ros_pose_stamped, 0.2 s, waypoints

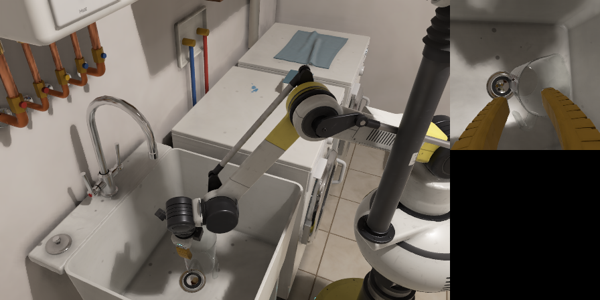R 260 600 181, 33 -15 -93, 72 -60 35, 50. Camera -470 759 1142, 73 -27 -62, -35 -94 0
pose: {position: {x: 0.2600, y: 0.6004, z: 0.1808}, orientation: {x: 0.886, y: 0.426, z: 0.116, w: 0.141}}
gripper: {position: 0.0503}

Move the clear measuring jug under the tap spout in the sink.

pose: {position: {x: 0.2619, y: 0.5997, z: 0.1628}, orientation: {x: 0.886, y: 0.426, z: 0.116, w: 0.141}}
gripper: {position: 0.0498}
